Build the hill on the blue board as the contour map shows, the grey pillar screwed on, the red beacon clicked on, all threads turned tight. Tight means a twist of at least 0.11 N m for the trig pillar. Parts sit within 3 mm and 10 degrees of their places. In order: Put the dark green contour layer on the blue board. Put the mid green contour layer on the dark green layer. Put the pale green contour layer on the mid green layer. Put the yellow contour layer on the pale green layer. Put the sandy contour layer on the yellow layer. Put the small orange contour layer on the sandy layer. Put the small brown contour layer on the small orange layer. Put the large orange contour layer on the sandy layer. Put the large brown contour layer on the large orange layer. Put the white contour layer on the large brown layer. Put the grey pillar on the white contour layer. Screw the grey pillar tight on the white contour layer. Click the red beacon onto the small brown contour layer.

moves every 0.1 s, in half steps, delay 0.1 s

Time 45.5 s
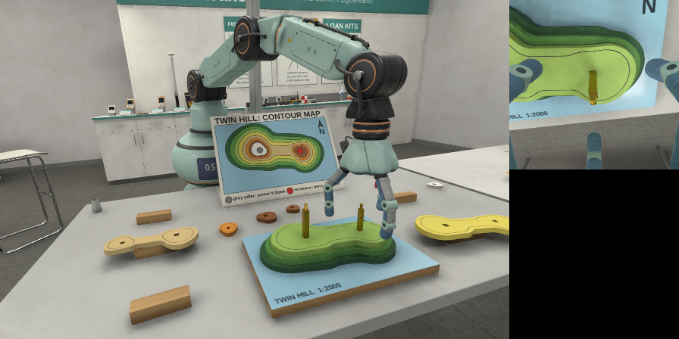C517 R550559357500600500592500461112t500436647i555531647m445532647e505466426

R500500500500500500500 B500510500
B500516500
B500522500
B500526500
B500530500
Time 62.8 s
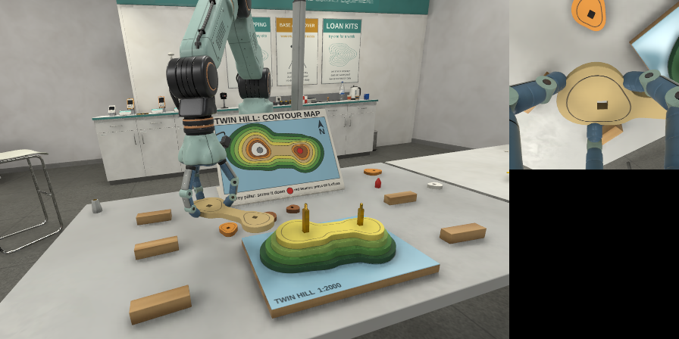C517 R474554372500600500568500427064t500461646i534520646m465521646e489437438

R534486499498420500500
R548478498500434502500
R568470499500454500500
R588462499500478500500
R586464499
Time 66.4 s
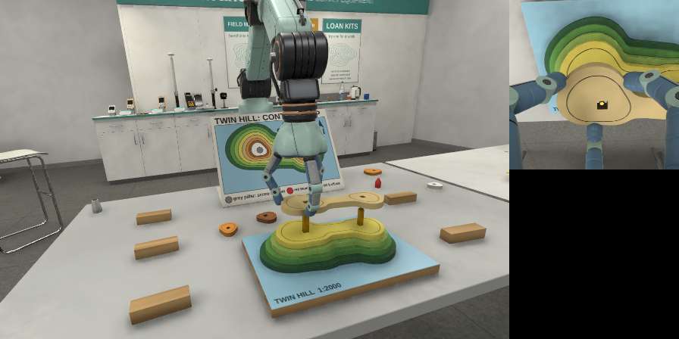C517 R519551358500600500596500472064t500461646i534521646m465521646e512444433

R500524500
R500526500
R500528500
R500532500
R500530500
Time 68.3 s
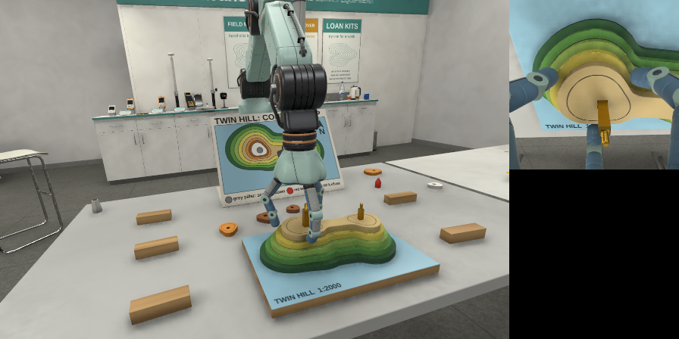C517 R519562358500600500596500472081t500452646i542524646m458524647e512450430

R481462515500504500500
R453456538500522500500
R428462561502544500500
R409476576502564500500
R399492582500578500500
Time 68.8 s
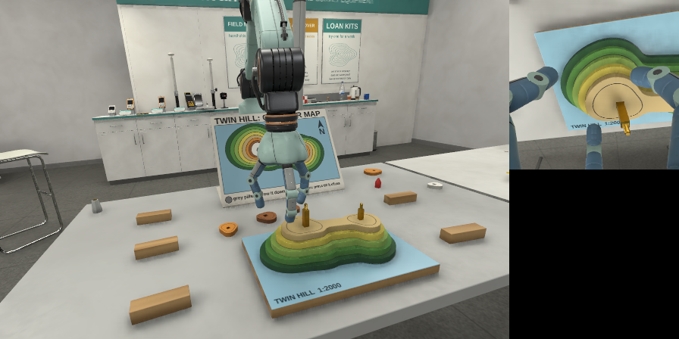C517 R507553368500600500587500450081t500452647i542524646m458524647e504435438

R401512582500582500500
R405530580502582500500
R424552563502570500500
R446568544502554500500
R471564525502534500500
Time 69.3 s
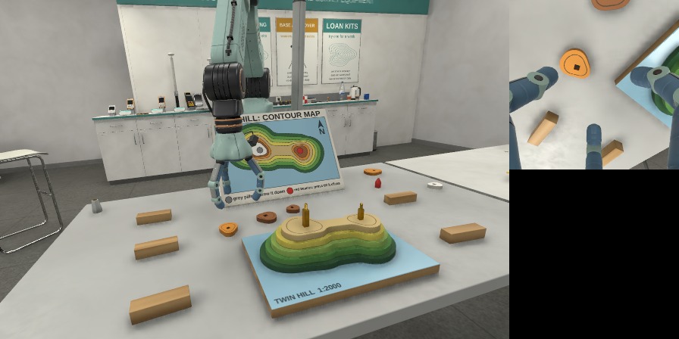C517 R483561388500600499533499406081t500452647i542524646m458524647e492431442

R488550510500516500500
R496528502500506502500
hold
hold
R502512500500498500500t500505500i496498500m504498500
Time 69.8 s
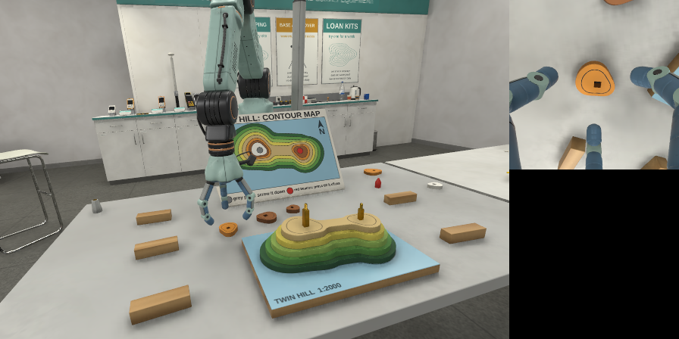C517 R480569390500600500521500402081t500452647i542524646m458524647e491435439

R502524500
R502530500500498500500t500505500i496498500m504498500
R500528500t500504499i496498499m504498499
R500528500t500514497i483490496m517490496
R500524500t500505499i494497499m506497499
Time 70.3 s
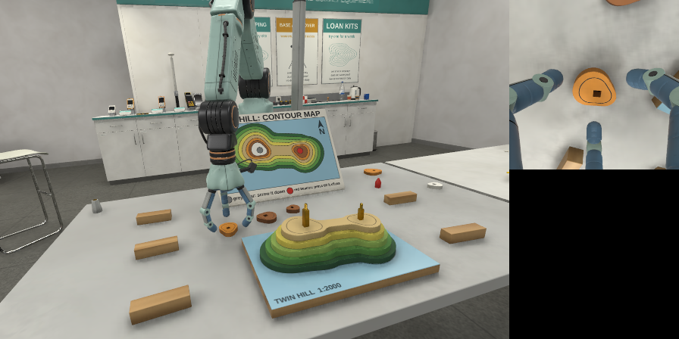C517 R480576390500600500522500403068t500459646i536521646m463521646e490440436

R500514500t500497501i503501501m498501501
hold
hold
hold
Rt500506500i495497500m505497500
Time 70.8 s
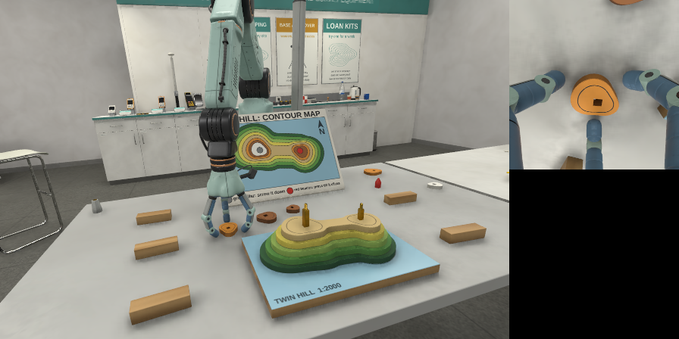C517 R480579390500600500522500403067t500459647i536520646m465520646e490442435

Rt500512500i490495500m510494500
Rt500513500i490495500m510494500
Rt500513500i490494500m510494500
Rt500506500i491495500m509495500
Rt500501500i499499500m501500500
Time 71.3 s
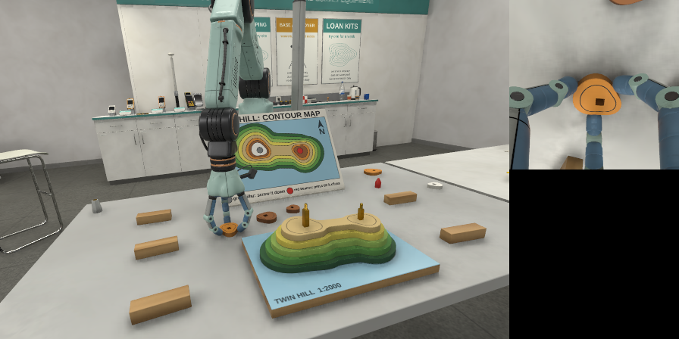C517 R480578390500600500522500403041t500473648i525514647m475514648e490442435

Rt500507497i493496497m507496497
Rt500514494i485492493m515491492
R500498500t500518492i479488489m521488489
R502482500
R506462498500502500500i480489490
R520440493500516500500
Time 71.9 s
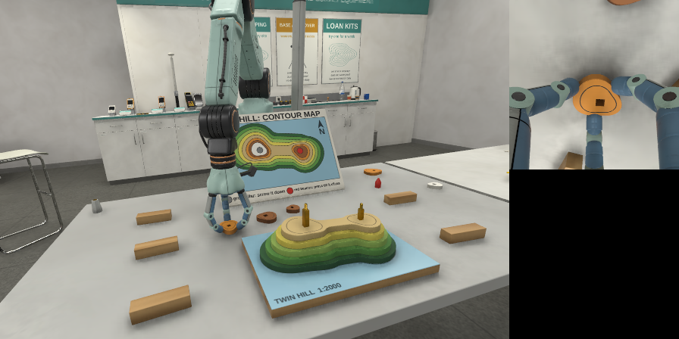C517 R481574390500600500522500402038t500475646i524514646m476514646e491439437

R534424489500532500500
R551416480500554500500
R565420473500572498500
R573430471500580498500
R575442471502582498500
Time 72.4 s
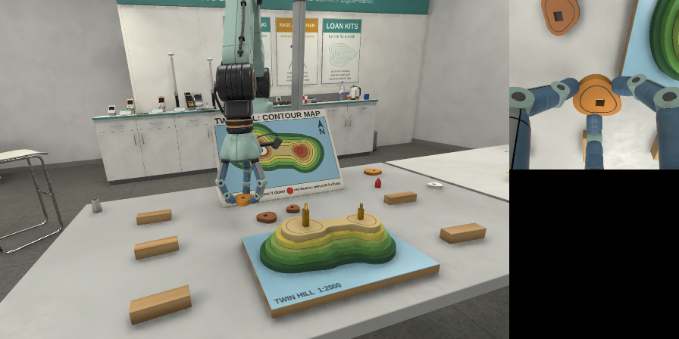C517 R495554384500600499469499405038t500475646i524514646m476514646e500428444

R577456469502582498500
R579468467500582498500
R583482467500582498500
R585494467500582498500
R591500462500582500500
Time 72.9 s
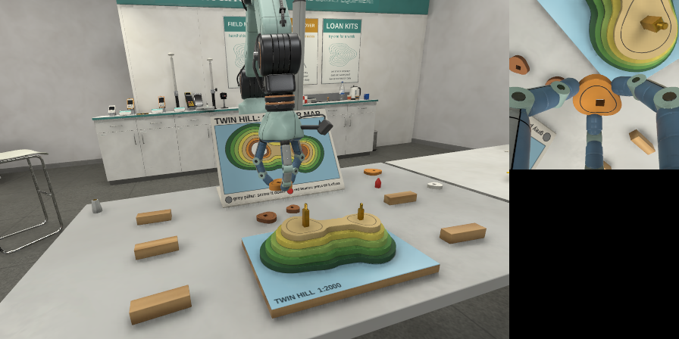C517 R518546375500600500411500455038t500475646i524514646m476514646e511429443

R595500462500580500500
R595500462500572498500
R589500465498560498500
R567500473498538498500
R545500484500520498500
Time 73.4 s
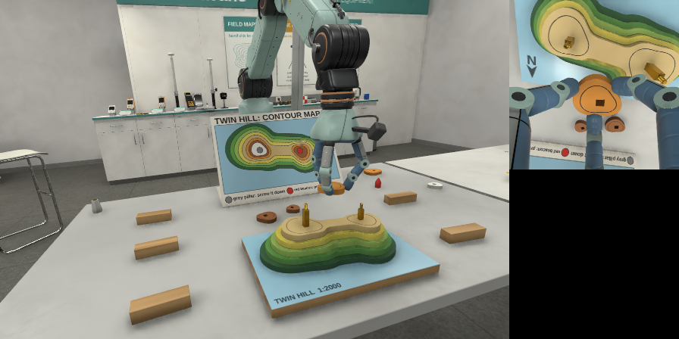C517 R541546366500600500401500512038t500475646i524514646m476514646e523439439

R522500491
hold
hold
hold
hold
R512500492500502500500
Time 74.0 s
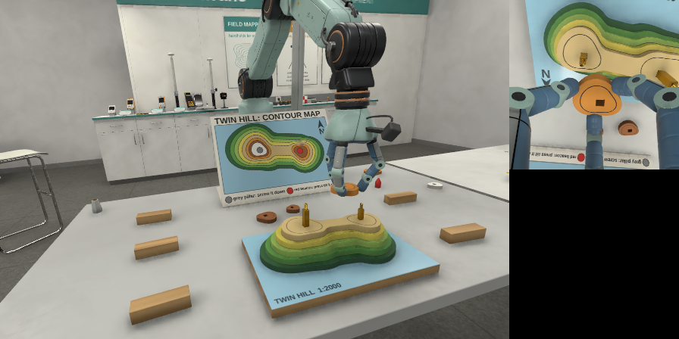C517 R544546365500600500401500515038t500475646i524514646m476514646e524440438

R525502483500504500500
R531506481500506500500
R529508481500506500500
R519510485498506500500
R512514490
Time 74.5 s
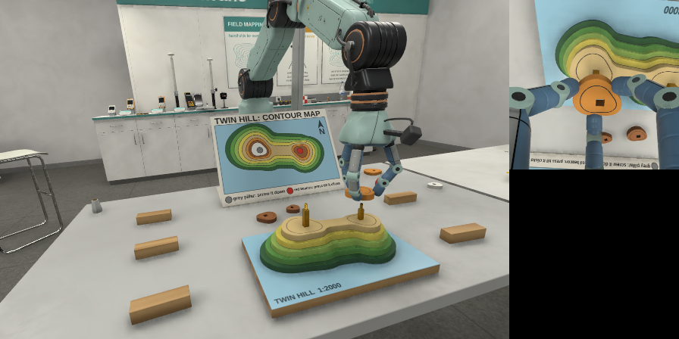C517 R551548360500600500402500520038t500475646i524514646m476514646e527447435

R506518496
R502520498500500500500
R500520500
R500522500
R500524500
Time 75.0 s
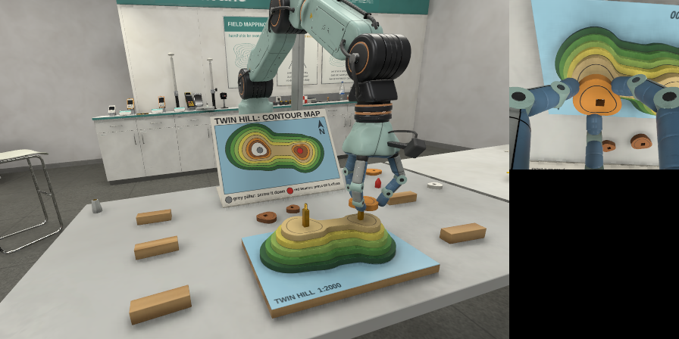C517 R551553360500600500402500521038t500475646i524514646m476514646e528450434

R500526500
R500526500
R500522500
R500512500
hold
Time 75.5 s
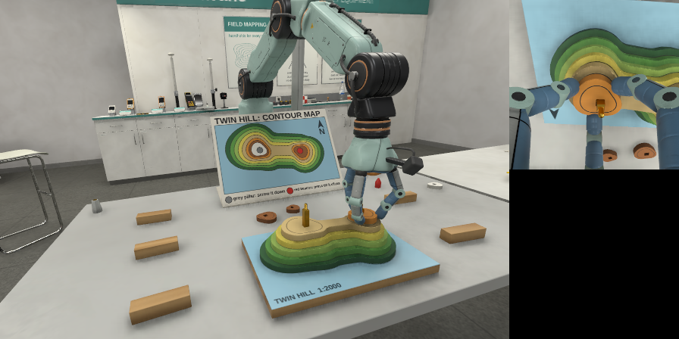C517 R551559359500600500402500521038t500475646i524514646m476514646e529453432

hold
Rt500512495i485492493m515490493
Rt500504499i495497498m505497498
Rt500499500i501500500m499501500
Rt500497500i503501500m498502500
Rt500495500i504502500m496502500
Rt500492500i505503500m495503500
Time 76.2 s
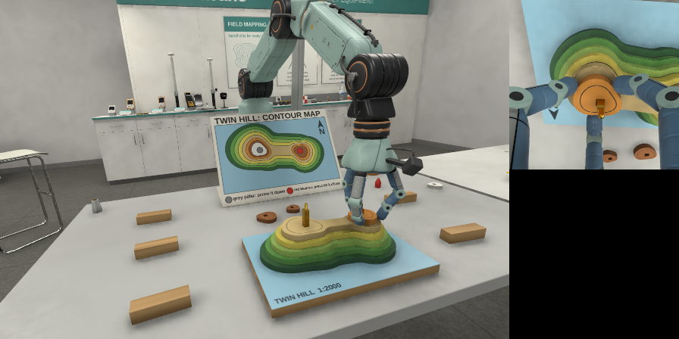C517 R551559360500600500402500521045t500471646i527515646m474516646e529453432

Rt500494500i503502500m496502500
Rt500497500m498501500
R500496500
R500480502
R496460508
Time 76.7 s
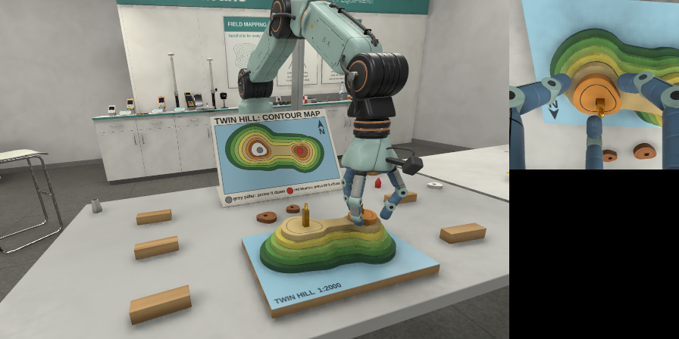C517 R551557360500600500402500521053t500465647i530517646m470517646e528452433

R489444522500494500500
R478436543500488500500
R465448569502482500500
R453464590502478502500
R448486600502474502500
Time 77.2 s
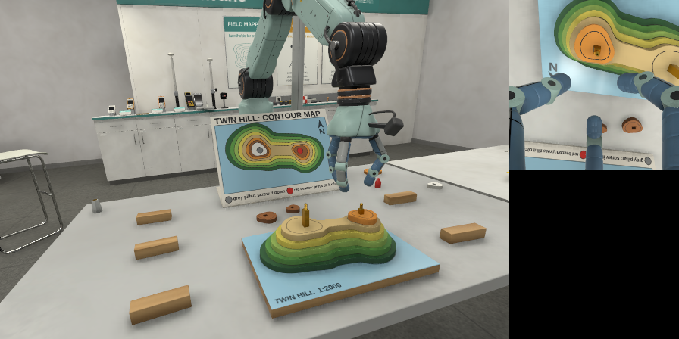C517 R544543374500600499400500508053t500465647i530517646m470517646e524432444

R444502606502470500500
R446518606502470500500
R448532604502470502500
R452552596502470502500
R457568582500472502500
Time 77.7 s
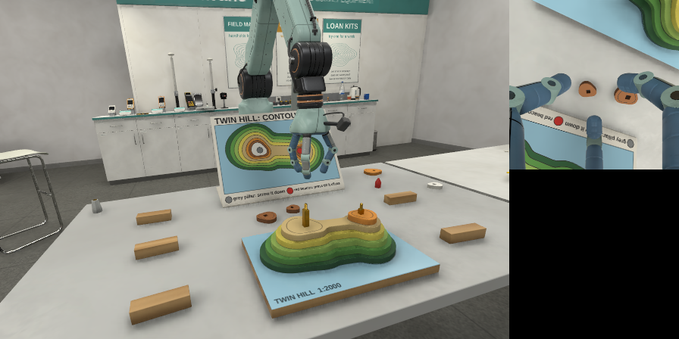C517 R530550402500600499402500480053t500465647i530517646m470517646e517419455

R466582563500476500500
R476582545502482500500
R485568527502488502500
R494546510
R500524504500498500500
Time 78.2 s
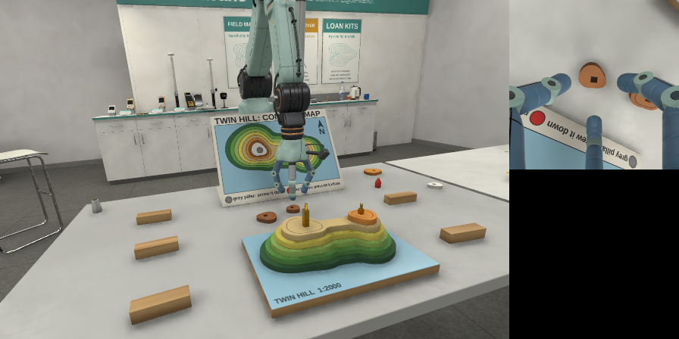C517 R524569413500600500406500465053t500465647i530517646m470517646e517426447

hold
hold
R502512500500502500500
R502524500
R502530500500502500500
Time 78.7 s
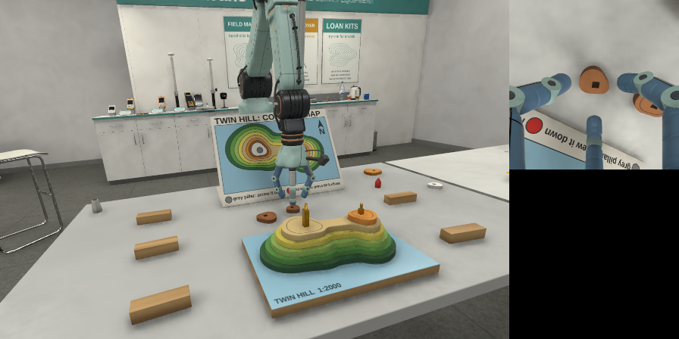C517 R524572414500600500406500466053t500465647i530517646m470517646e518428445

R502530500
R500528500
R500522498
R500514500
R500504500
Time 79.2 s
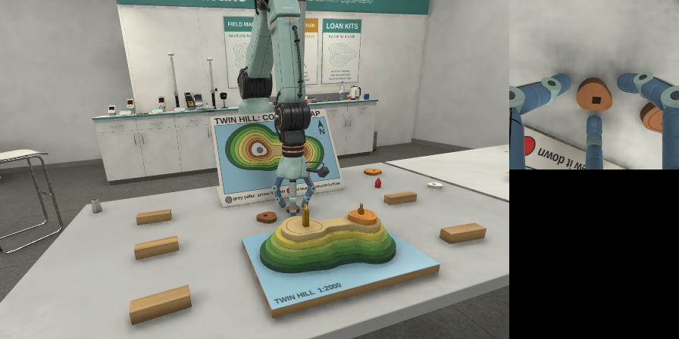C517 R524579413500600500406500466053t500465647i530517646m470517646e519433441

hold
hold
Rt500506500i496498500m505497500
Rt500512500i490495500m510494500
Rt500512500i490495500m510494500
Rt500512500i490494500m510494500
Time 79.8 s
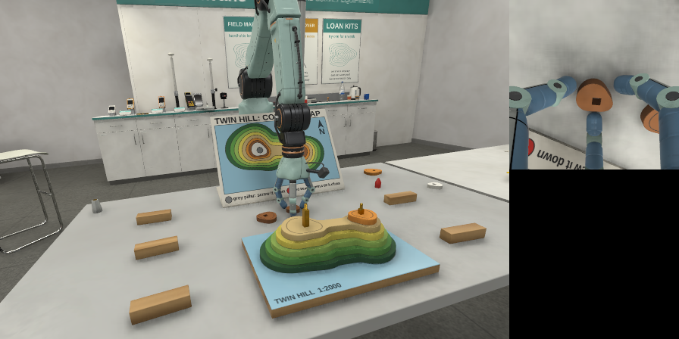C517 R524579414500600500406500466035t500476647i523514646m478513647e519433441

Rt500505500i492495500m504497500
Rt500502499i498498499m503498499
Rt500508495i490494494m511494494
Rt500515493i483490490m518490490
R500496500t500516492i481489489m520489488
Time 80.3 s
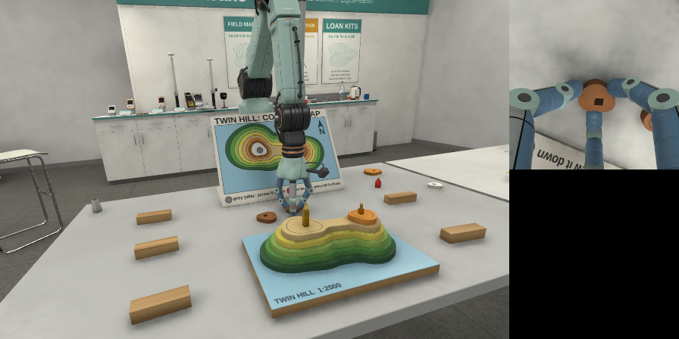C517 R524579414500600500406500466028t500479646i520511646m481511646e519433441

R502480496m519489489
R508458488500502500500
R519440463500508500500
R532428437500516500500
R543430414500526500500
